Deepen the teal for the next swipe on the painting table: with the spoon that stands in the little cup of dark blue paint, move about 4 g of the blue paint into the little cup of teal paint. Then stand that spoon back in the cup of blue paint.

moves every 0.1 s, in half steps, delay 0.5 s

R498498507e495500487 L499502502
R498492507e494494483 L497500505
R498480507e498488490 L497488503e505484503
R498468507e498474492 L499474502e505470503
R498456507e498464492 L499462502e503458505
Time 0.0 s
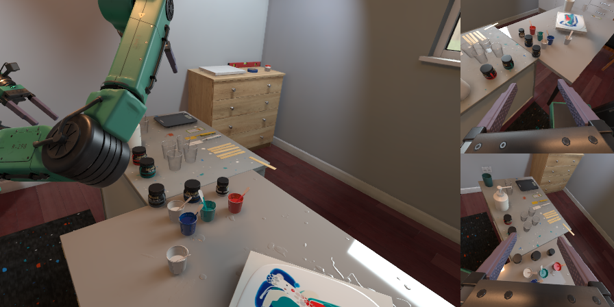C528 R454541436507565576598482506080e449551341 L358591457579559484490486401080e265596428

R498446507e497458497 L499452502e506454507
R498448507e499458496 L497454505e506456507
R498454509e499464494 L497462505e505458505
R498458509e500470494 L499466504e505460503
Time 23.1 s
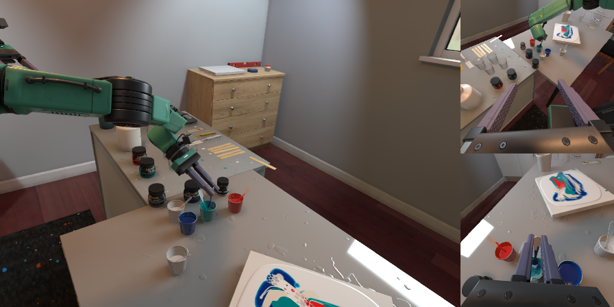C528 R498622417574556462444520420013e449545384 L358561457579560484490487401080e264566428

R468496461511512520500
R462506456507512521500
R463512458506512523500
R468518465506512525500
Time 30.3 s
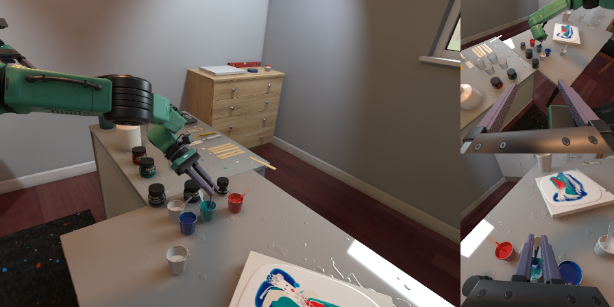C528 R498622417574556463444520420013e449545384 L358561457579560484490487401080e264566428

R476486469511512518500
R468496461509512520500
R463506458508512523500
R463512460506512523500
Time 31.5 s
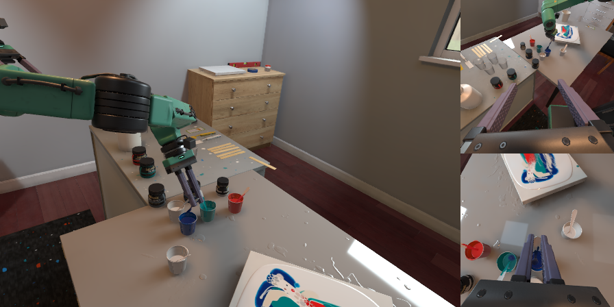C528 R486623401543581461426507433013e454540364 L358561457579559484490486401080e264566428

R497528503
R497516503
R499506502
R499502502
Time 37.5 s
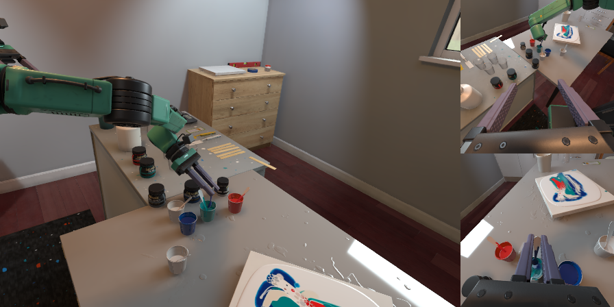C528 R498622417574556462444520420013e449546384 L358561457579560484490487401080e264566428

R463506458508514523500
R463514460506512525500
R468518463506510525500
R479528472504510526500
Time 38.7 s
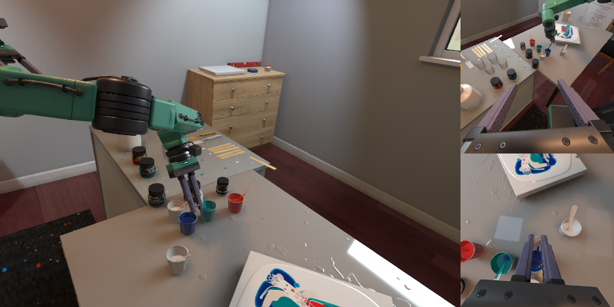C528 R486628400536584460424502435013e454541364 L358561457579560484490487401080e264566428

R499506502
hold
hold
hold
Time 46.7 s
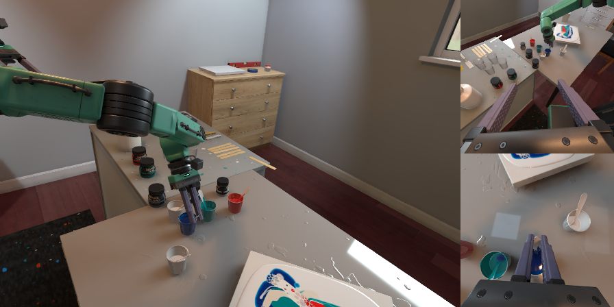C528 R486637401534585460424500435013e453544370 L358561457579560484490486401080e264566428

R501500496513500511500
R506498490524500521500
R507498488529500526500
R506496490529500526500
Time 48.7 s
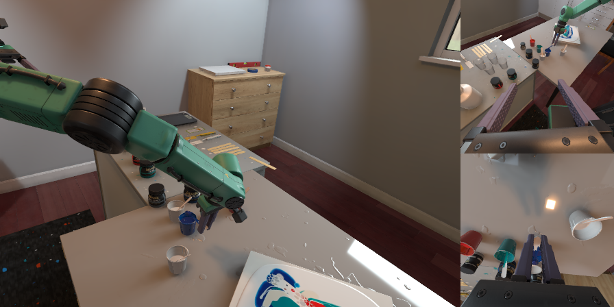C528 R491639395480595523424500435013e453539349 L358561457579560484490486401080e264566428

R521498528498532499500
R517498527498532499500
R512492522492526492500
R506486517485516483500
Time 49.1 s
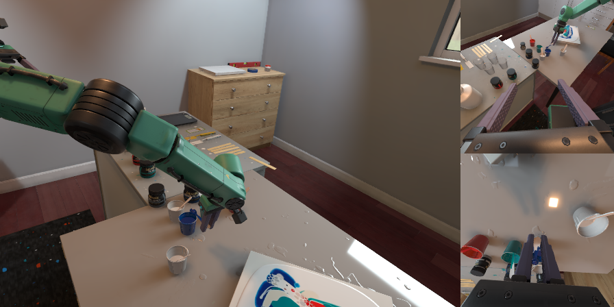C528 R494638397482595526417500444013e453540350 L358561457579560484490486401080e264566428

R501480512480506476500
R498478507475500473500
R497478505473496474500
R498482507471494474500
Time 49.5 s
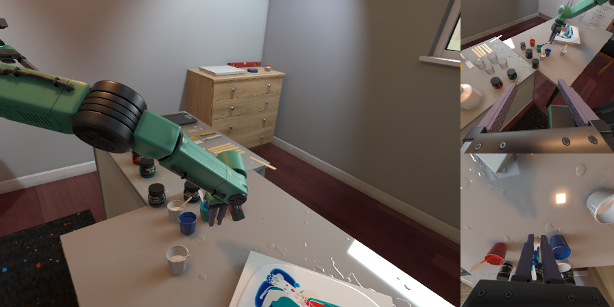C528 R499638403490596528406500466013e453541353 L358561457579560484490486401080e264566428

R496484509470492472500
R496484509470492472500
R496484509473492474500
R497484511473490476500
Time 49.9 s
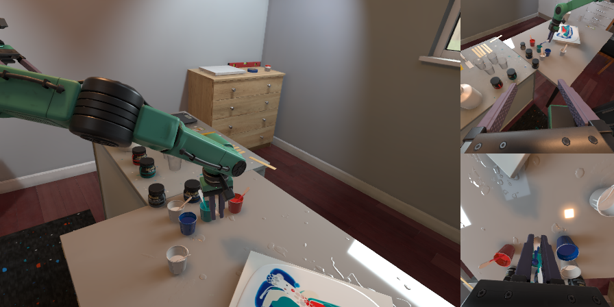C528 R500634405509599513406513469013e453539351 L358561457579560484490487401080e264566428

R495486514471488476500
R496488516471488476500
R494488518471486476500
R495488520471486476500
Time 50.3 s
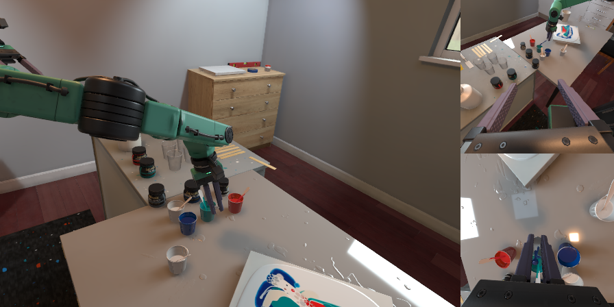C528 R500630406529596493412524459013e454539355 L358561457579560484490486401080e264566428

R495490520472486478500e496504542
R493490520470484481500
R493490522470484481500
R493492522471484483500
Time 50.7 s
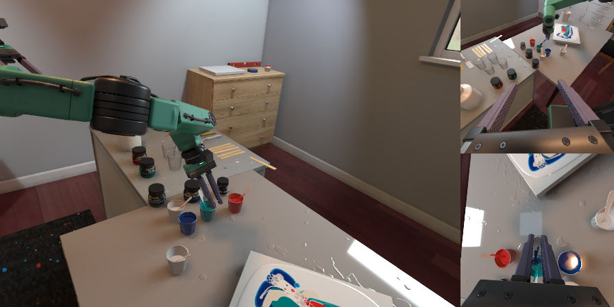C528 R500627409547586477421529446013e454540363 L358561457579560484490487401080e264566428

R493494520473484484500
R494496518478486487500
R497498513488492493500
hold
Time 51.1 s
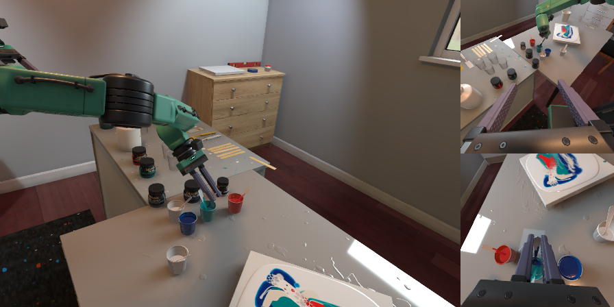C528 R499624413561573468431528433013e453542374 L358561457579560484490487401080e264566428

hold
hold
hold
R497500503
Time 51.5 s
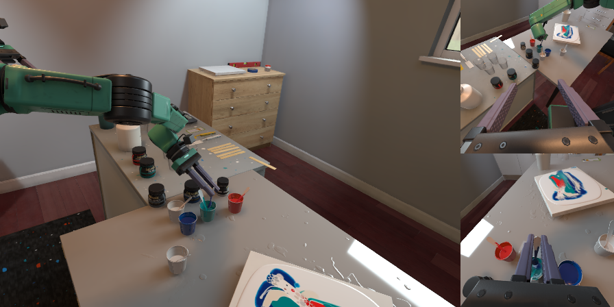C528 R498622417573557463443521421013e450544384 L358561457579560484490486401080e264566428

R496490499503502503500
R494482491506506507500
R486482479507510513500
R475486467508512516500
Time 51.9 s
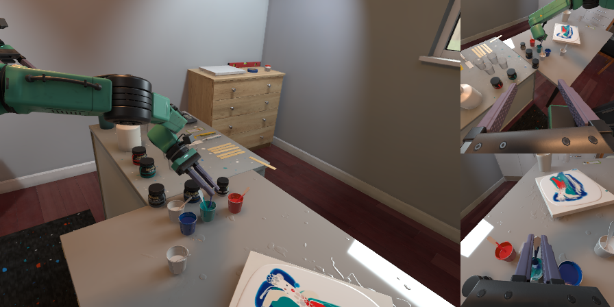C528 R498622417574556462444520420013e449545384 L358561457579560484490487401080e264566428

R468496461509512520500
R463506458508512523500
R463512460508512523500
R468518463506510525500
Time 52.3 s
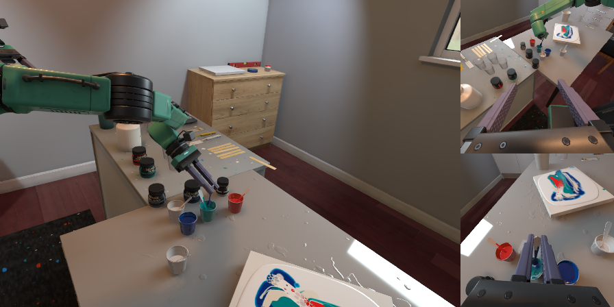C528 R497620416571559462442520421013e451543382 L358561457579560484490486401080e264566428

R481528474502510526500
R492538484500510527500
R497544495501506522500
R501544504501504514500
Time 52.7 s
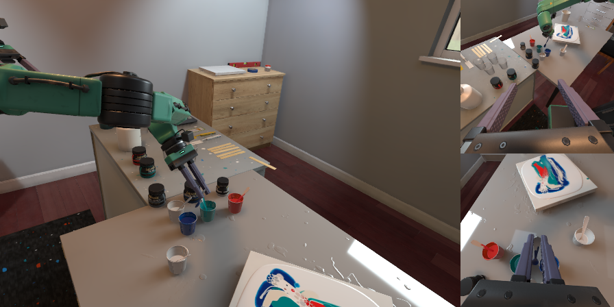C528 R490618406557573462431516429013e453540370 L358561457579560484490486401080e264567428

R497544505
R495542505500500502500
R495536505
R497528505
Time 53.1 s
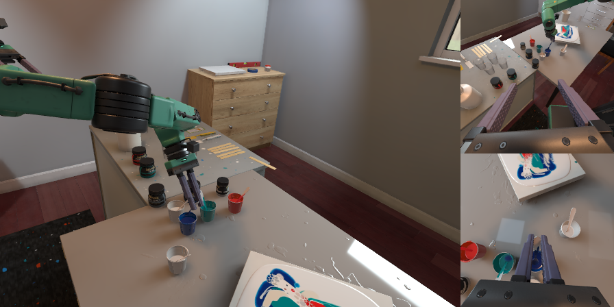C528 R486625400538583460425503434013e454540364 L358561457579560484490487401080e264566428

R499516502
R499506502
hold
hold
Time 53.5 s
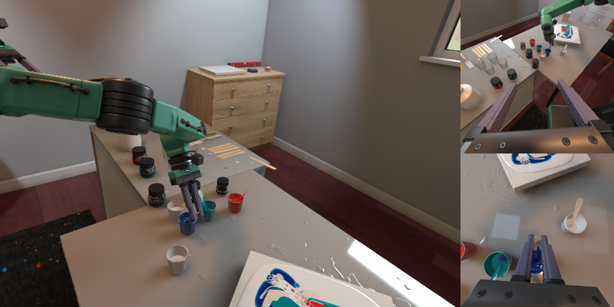C528 R486634401534585460424500436013e453542368 L358561457579560484490486401080e264566428

hold
R501498498513500509500
R506496492524500521500
R507498488529500526500
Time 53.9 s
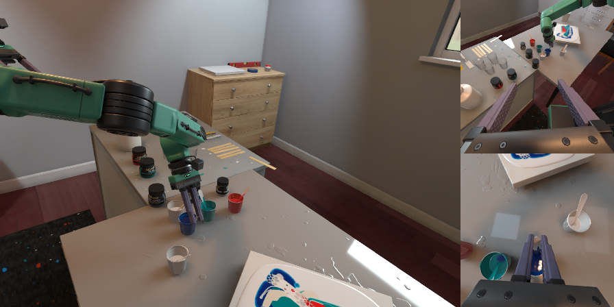C528 R486637401534585460424500435013e453544370 L358561457579560484490486401080e264566428

R508496490529500526500
R508480492529500526500
R506470492529500526500
R504484493529500526500
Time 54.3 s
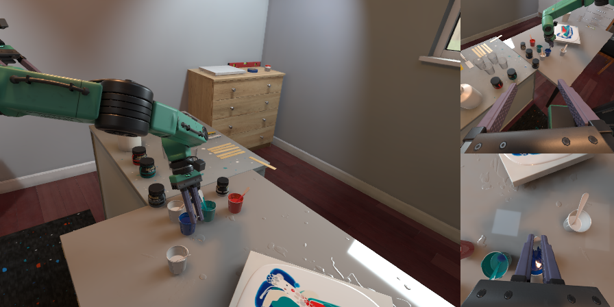C528 R487637401530589465424500435013e453543368 L358562457579559484490486401080e264566428

R504502493529500524500
R502518493529500524500
R501524498529500524500
R500522500526500522500
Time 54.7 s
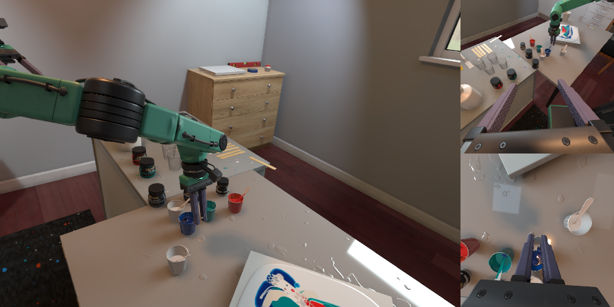C528 R489634398513598484424500435013e453539354 L358561457579560484490487401080e264567428

R498518500521500517500
R496512501515500511500
R495506503508500506500
R495502505503502503500
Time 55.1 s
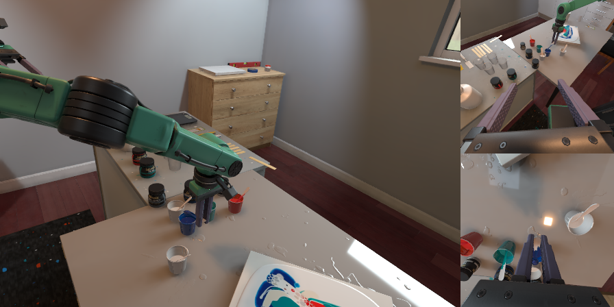C528 R490635396492599509424500435013e452538347 L358561457579560484490486401080e264567428

R497500505500504502500
R502498508500510500500
R510498514500518500500
R516500521500528500500
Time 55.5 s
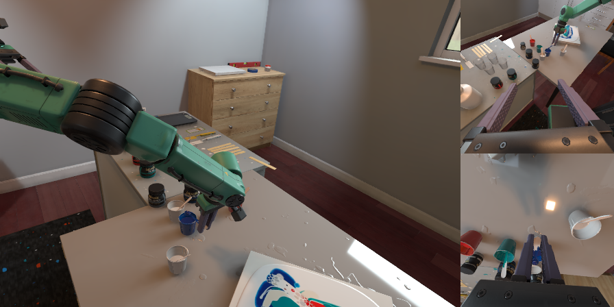C528 R491638395481595523424500435013e452539348 L358561457579560484490486401080e264566428

R518500524498532500500
R521498526498534500500
R517496529500532498500
R512492524493526489500
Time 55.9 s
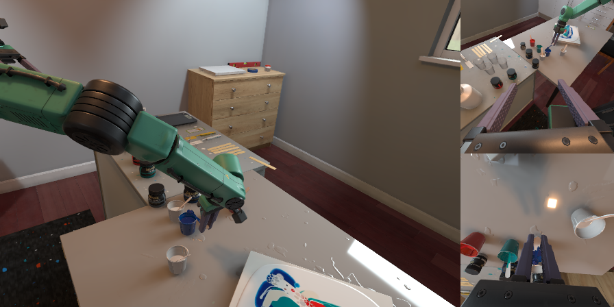C528 R492638397481595525420500440013e453540349 L358561457579560484490486401080e264566428

R506486517485516483500
R502480510478506477500
R498478507473500474500
R497480505473496474500
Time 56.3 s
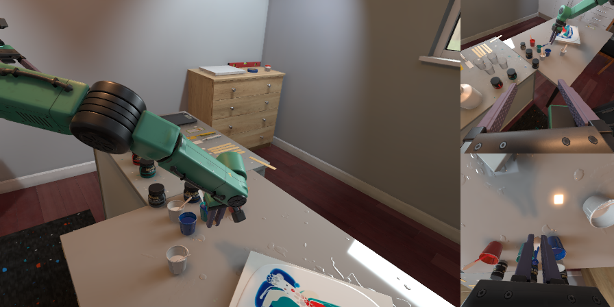C528 R498638401487595528408499461013e453541352 L358561457579560484490486401080e264566428

R496482507473494474500
R496482509473492474500
R496482509471492474500
R496484509471492474500
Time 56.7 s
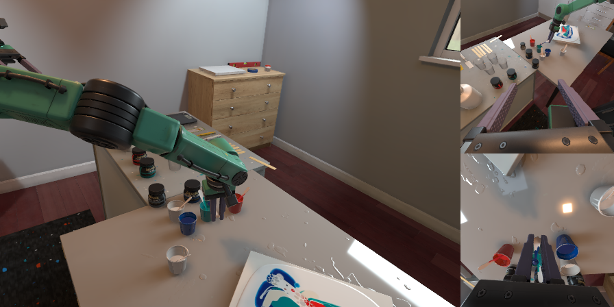C528 R500635405504598517405509470013e453540351 L358561457579560484490487401080e264566428

R497486511471490474500
R495488514471488474500
R494488516471488476500
R494488518473488476500
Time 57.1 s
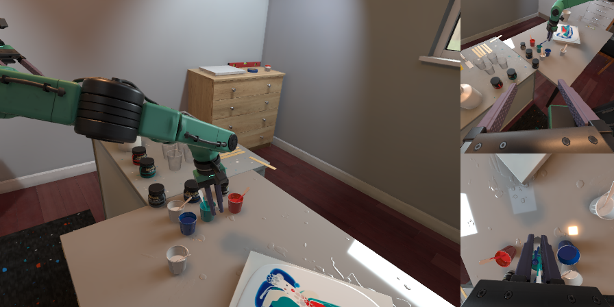C528 R500631406523597498410521462013e453539353 L358561457579560484490486401080e264566428

R494488518472486478500
R494490518470484479500
R493490522470484479500
R493492522470484481500
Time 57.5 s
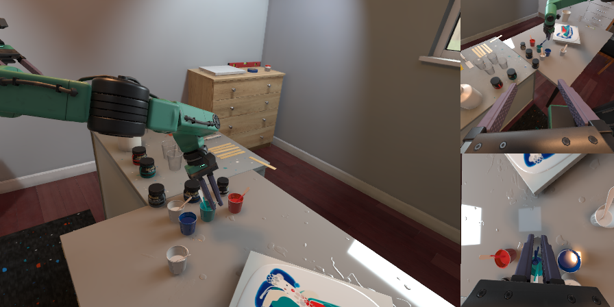C528 R500627408542588481418528450013e454540360 L358561457579560484490487401080e264566428

R493492522473484482500
R493492520475484484500
R495494520478486487500
R497498513486492493500e494500516
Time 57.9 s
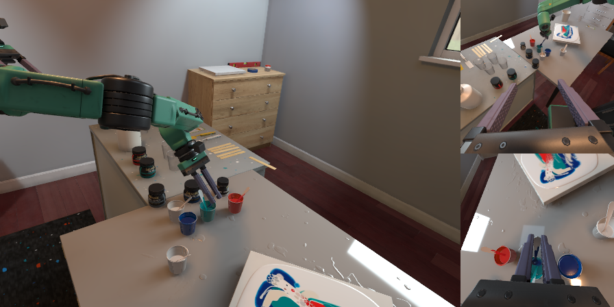C528 R499624412559574469430528435013e453542371 L358561457579560484490487401080e264566428

hold
hold
hold
hold
